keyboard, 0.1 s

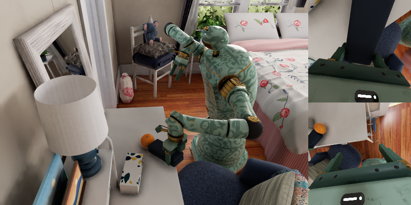R 127 578 1124, -38 89 -27, -19 21 96, 110. L 98 736 622, 2 100 -3, 72 0 69, 71. Camera 797, 0 57 82, 100 -1 0

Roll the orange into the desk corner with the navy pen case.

L> a1 w1 x10
